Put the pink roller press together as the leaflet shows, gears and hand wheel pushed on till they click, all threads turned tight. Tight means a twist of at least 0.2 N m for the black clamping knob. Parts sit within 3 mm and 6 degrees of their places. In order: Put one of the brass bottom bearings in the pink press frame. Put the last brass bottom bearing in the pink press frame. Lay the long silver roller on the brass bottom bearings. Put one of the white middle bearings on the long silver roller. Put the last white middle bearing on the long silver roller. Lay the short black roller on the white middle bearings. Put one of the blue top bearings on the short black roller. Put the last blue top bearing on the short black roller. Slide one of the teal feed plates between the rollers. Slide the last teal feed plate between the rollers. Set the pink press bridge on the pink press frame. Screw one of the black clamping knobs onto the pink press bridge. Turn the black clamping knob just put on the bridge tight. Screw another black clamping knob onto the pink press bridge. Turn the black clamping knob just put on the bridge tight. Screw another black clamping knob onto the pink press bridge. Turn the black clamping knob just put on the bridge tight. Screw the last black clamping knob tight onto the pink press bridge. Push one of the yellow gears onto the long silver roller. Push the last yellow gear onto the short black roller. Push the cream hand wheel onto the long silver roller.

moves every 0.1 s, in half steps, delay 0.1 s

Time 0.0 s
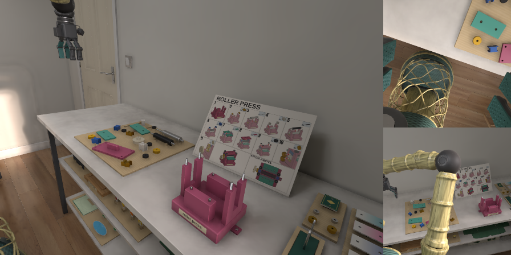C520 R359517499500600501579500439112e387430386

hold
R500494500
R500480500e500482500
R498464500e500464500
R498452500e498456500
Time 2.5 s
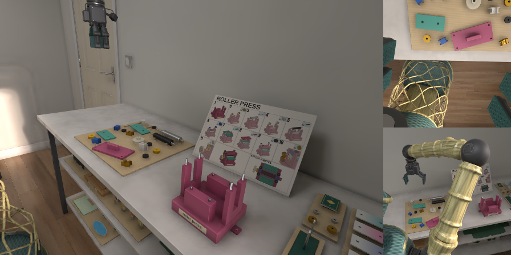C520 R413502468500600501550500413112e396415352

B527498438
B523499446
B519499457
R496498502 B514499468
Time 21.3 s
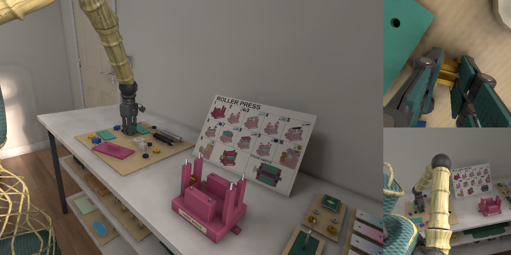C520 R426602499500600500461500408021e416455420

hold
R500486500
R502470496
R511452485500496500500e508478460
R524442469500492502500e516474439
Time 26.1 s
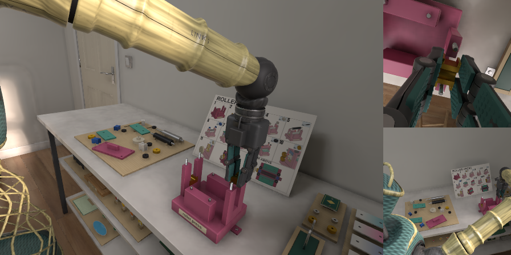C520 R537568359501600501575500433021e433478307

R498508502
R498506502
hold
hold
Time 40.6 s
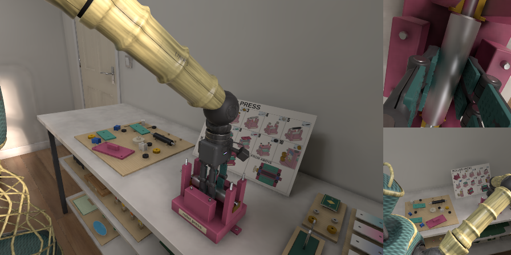C520 R523588372501600501434501425029e434466322

hold
hold
R498502502500500500511
hold
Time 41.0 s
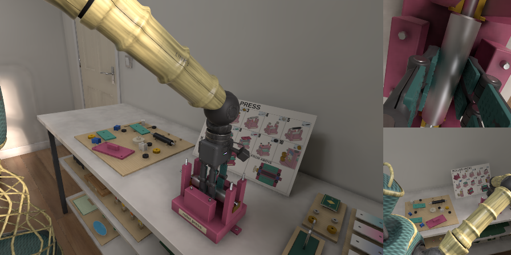C520 R523588372501600500434501425029e434466322

hold
hold
R500498500
hold
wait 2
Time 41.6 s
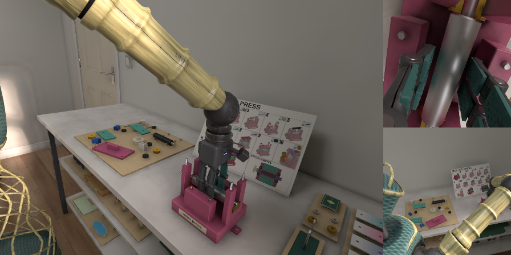C520 R523588372501600500434501425040e434467322

hold
R500484502
R500464502e491486491
R498434502e483474487
R496412502500500500509e475460488
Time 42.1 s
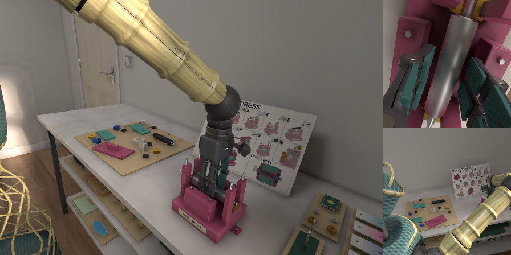C520 R523583372501600500434501425040e433465321

R491406511e472456492
R480418525e476458501
R461448550500498502500e479458513
R441476573e484460525
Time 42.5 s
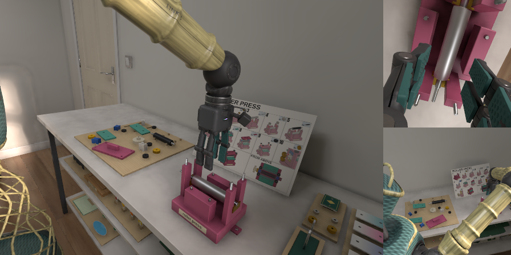C520 R520564376501600501434501425049e427456320

R426494592498496500500e488462535
R419500603e489464543
R415506607500496502500e493466554
R415514605e494472558
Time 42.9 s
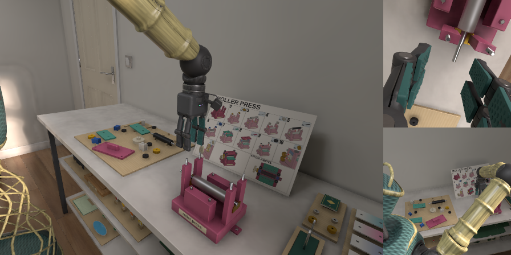C520 R504563397501600500436501423049e424447327

R415522603500498500500e498478562
R415526603500496500500
R417528603
R417530603502496502500e501490576
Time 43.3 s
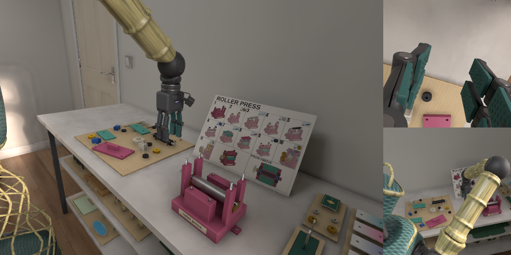C520 R485568420501600499438500422049e423441342

R417532603e503496576
R420532601502496500500e499496584
R418530601500496500500e494498590
R420532597e494502590
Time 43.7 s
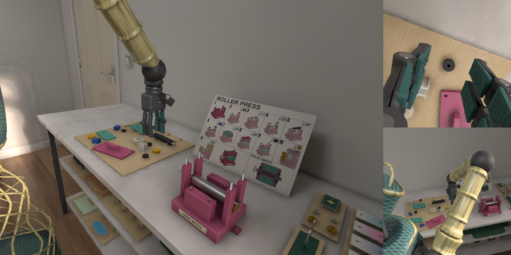C520 R467575442501600500440500420049e423439361

R435540580502498502500
R456546555502498502500
R478542531
R491532511
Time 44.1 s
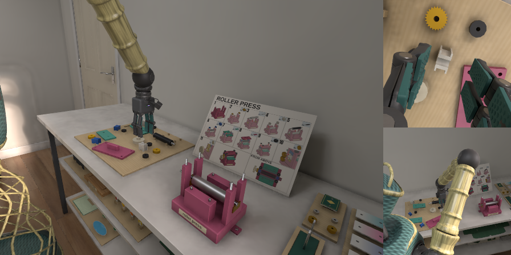C520 R454584458500600499441499419049e422440380

R498516502
hold
hold
R500500500
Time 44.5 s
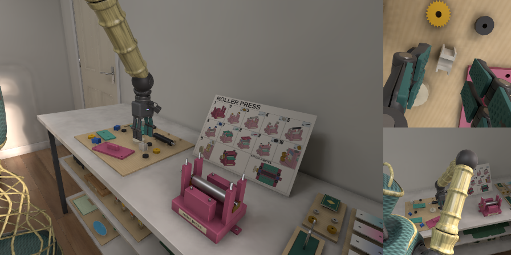C520 R454588459500600500441500419049e423442383

hold
hold
R500502500
R502502498
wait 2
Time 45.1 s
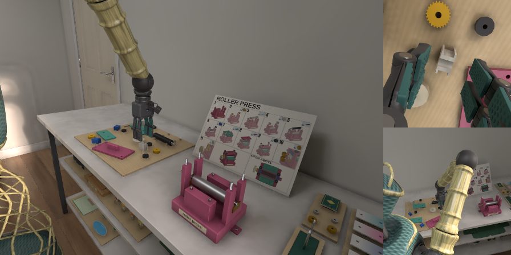C520 R454588458500600500441500419049e423443383

hold
R498512502500500500484
R496526504500502498500e507514514
R496536506e509518521
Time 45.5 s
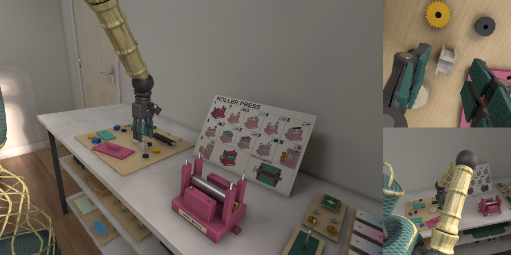C520 R454590459500600500441500419041e424443383

R498538504500502500500
R498534502
R498526500
R498514500
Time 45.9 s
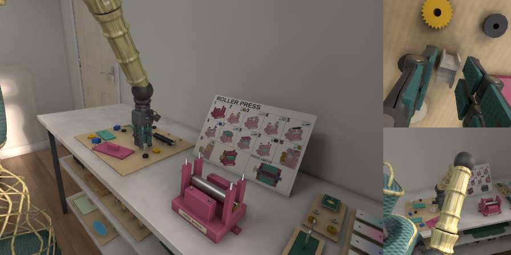C520 R453598459500600500440500420033e426447388

hold
hold
R500498500500500500475
hold
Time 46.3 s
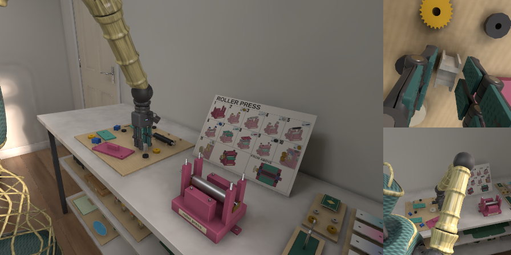C520 R453599459500600500440500420033e426448389

hold
hold
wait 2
R500484500
R502468498500498500500
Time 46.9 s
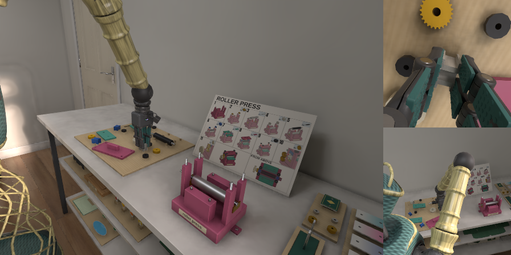C520 R453599459500600500440500420021e426448389

R511446485500490500500e493476455
R524432467500480500500e498476428
R544430441500468500500e506484398
R561438420498456500500e514498379
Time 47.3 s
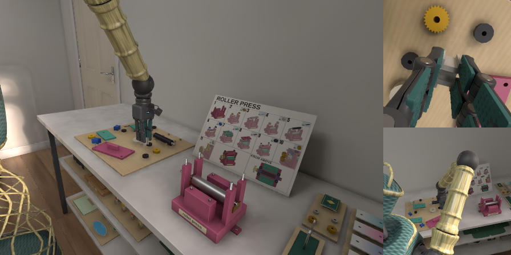C520 R456588456501600500447500415021e425443379

R570442408500448500500e514510371
R572442404500444500500e506512372
R572440404498444500500e502516378
R570440404498444500500e497520386
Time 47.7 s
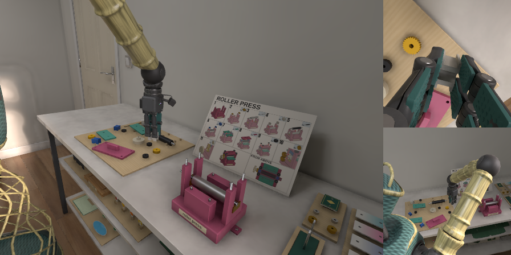C520 R471574436501600501482501402021e427444351

R572444404498444500500e495524393
R574450402498442500500e494530401
R578462399498440498500e494534409
R578474399500440498500e495540418
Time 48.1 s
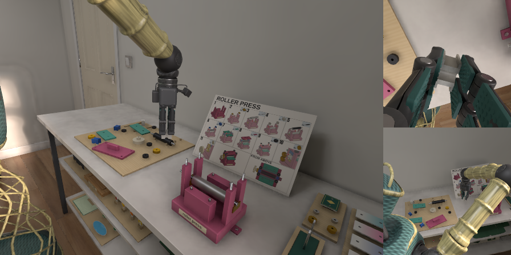C520 R487562414501600500525500403021e426450326

R574486400500442500500e498544430
R568498408498446500500e502544442
R554510429498456498500e504538460
R539520450500470498500e505530476
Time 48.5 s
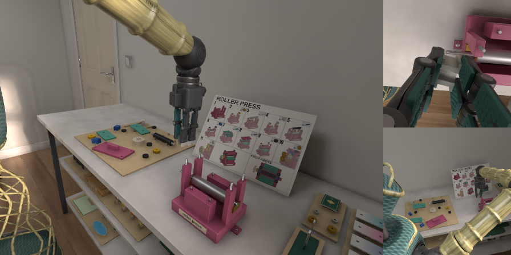C520 R505558390501600501567500426021e426462307

R522528475498484498500e507522490
R508528493498492498500
R500518500
R498504502500500500500
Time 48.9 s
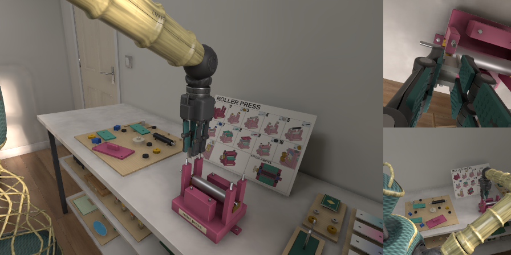C520 R509564384502600500575499434021e427465306

hold
hold
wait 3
R498498502
hold
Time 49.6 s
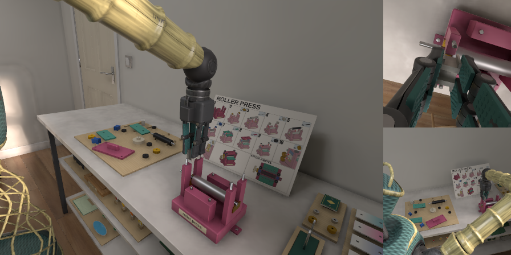C520 R509564384502600501575499434021e427465306

hold
hold
R500506500
R500512500500502500500
R500514502
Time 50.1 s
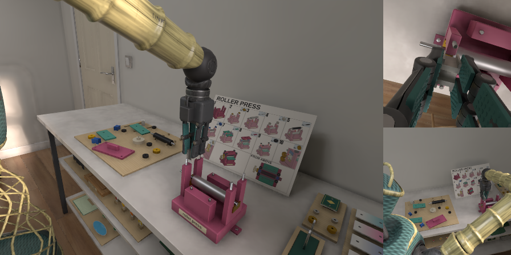C520 R509565385502600501575499434021e427465306

R500512502
R498508500
R498510500
hold
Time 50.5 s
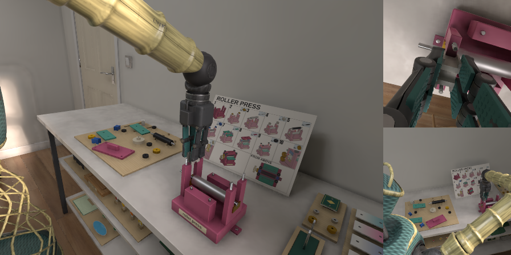C520 R509567384502600500575499434021e428466307

hold
hold
hold
hold
R500510502
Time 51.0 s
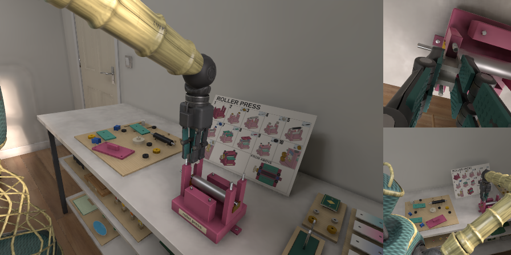C520 R509568384502600500575499434021e428466307

R500520502
R500534502
R498540502e510520503
R498538502e510522501
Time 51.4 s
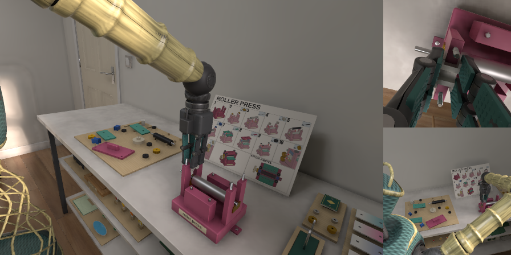C520 R509574385501600500575499434021e429468308

R498534502
R498524502
R500514502
R498506502
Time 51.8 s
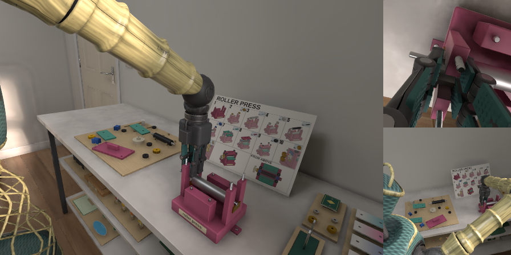C520 R509581385501600500575499434021e431471308

R498504502500500500510
R498504502500500500509
hold
hold
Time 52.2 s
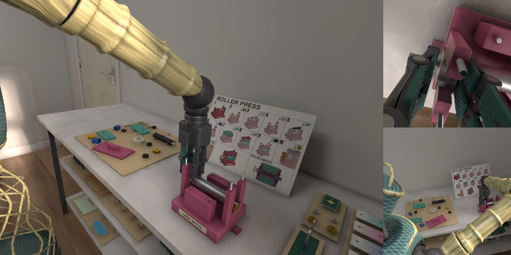C520 R509581385501600500575499434030e431472309

R500498500
hold
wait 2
R498484502
R500466502
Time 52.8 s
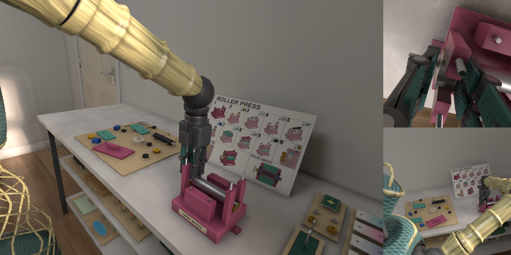C520 R509581385501600500575499434030e431472309

R500436502e485478489
R498416504500500500519e481470489
R489420519500496500500e484468499
R479438543500492502500
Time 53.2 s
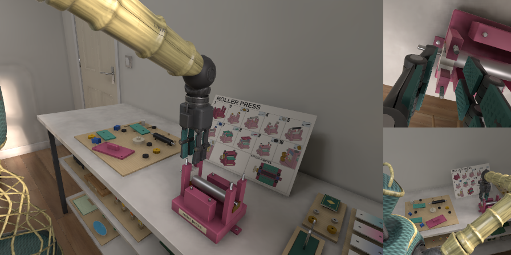C520 R509566385502600501575499434044e428467307

R465466574500486502500
R452488601500482500500e511478551
R443502615498480500500e518486561
R441506619500478500500e520488569
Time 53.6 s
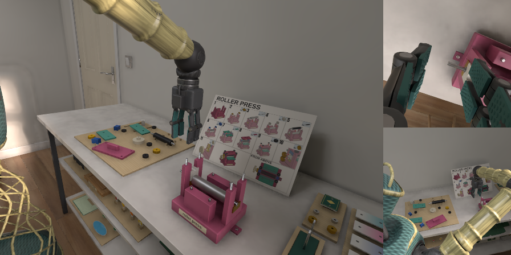C520 R498560407501600500583499445049e429460318

R440510621500478500500e520490573
R440512621500478502500e519494577
R441516619502478502500e519498583
R443518619502478500500e517500585
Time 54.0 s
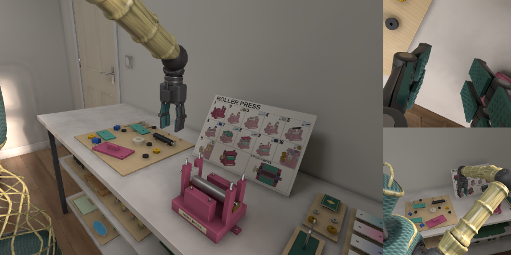C520 R487563430501600500591499458049e433459331

R443518619500478500500e517504589
R440518621500478500500e514508591
R440518621502478500500e512510593
R443518619502478500500e508512597
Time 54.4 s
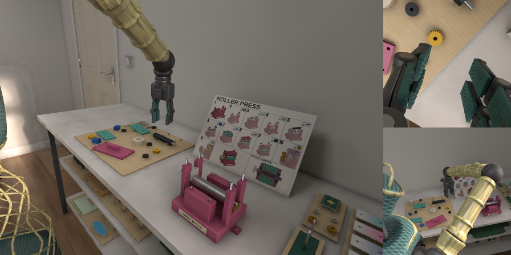C520 R474567456501600500597499474049e436459351

R443518617502480500500e504514598
R441520619502480500500e502518600
R441518619500478500500e498522602
R441518619500478500500e494526604
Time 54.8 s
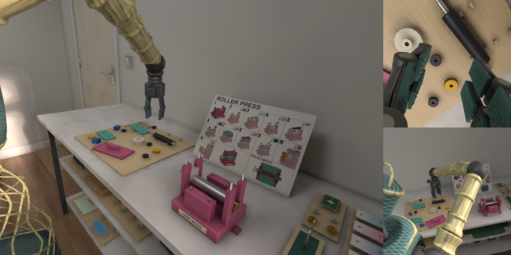C520 R461571483501600500599499490049e437462374

R443520619502478500500e490528604
R443518619502478500500e484530603
R441518619502478500500e480534603
R441518619502478500500e476538603
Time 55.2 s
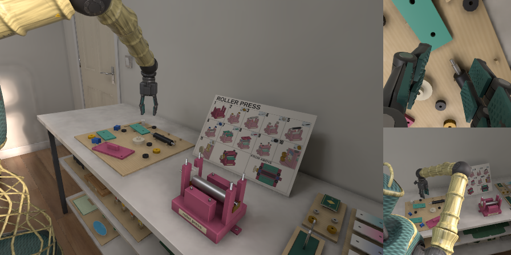C520 R448575509500600500600500507049e435469398

R443518615500478500500e470540602
R447520611500480498500e466542598
R456528589502484498500e471540578
R468538562502488500500e480540557
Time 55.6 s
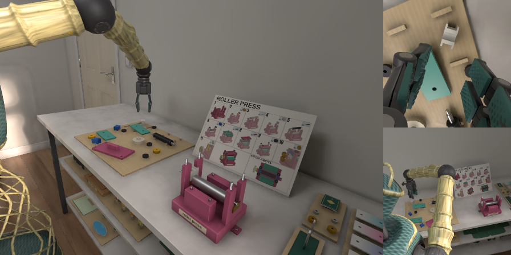C520 R435580534500600499597500523049e428478421

R486538533e490532531
R497532512e499524514
R500518500e502508500
Re502500498
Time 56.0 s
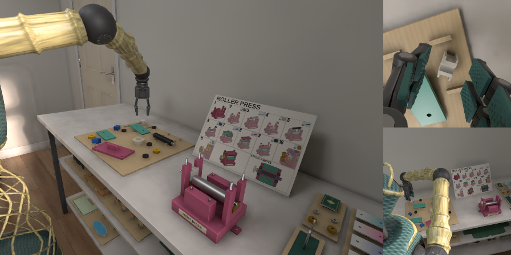C520 R432588541500600500596500526049e425485430

hold
hold
hold
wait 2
R502500498
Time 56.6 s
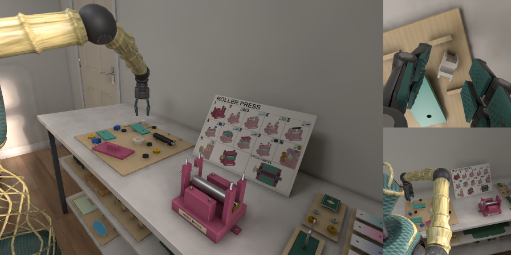C520 R432588541500600500596500526049e425485430

hold
hold
hold
R502512498500502500485
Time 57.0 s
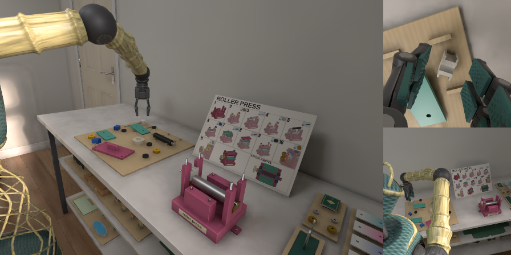C520 R433588540500600500596500526049e425485429

R504526494500504500500
R504536492500506500500
R504538494
R502534498500502498500
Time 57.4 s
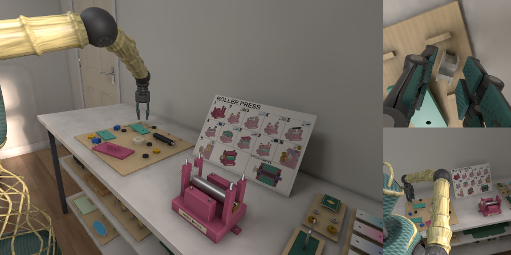C520 R434594539500600500597500523034e426487430

R500526500e504520502
R500514500e504514498
Re500502500
hold
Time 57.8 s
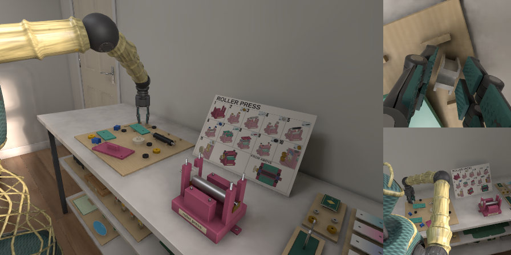C520 R434599539501600500597499523034e427491430

R498498500500500500474
hold
hold
hold
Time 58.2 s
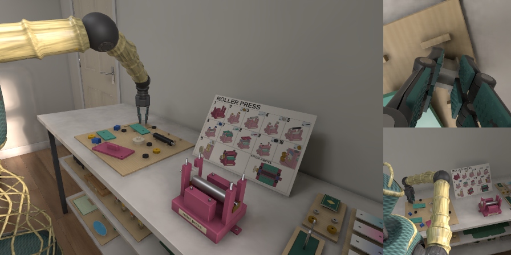C520 R434599539501600500597499523020e426491430

hold
hold
R500486498
R502470496
R511452483500504500500
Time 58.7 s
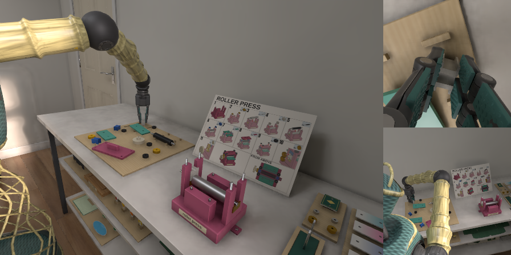C520 R434596539501600500597499523020e426490430

R520444463500506500500
R540450434500510502500e526458431
R554464407500514502500e535462412
R563472394500516502500e536464402
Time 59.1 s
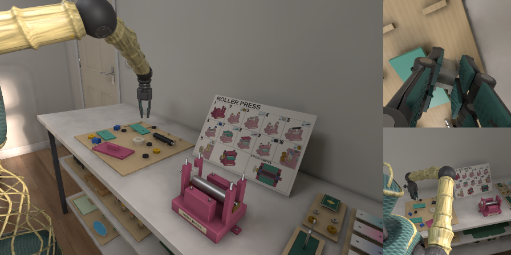C520 R442585525501600501599499515020e431479416

R563472390498516500500e530464402
R563472390498516500500e524464401
R565472390498518500500e520468401
R565474388498518500500e516472401
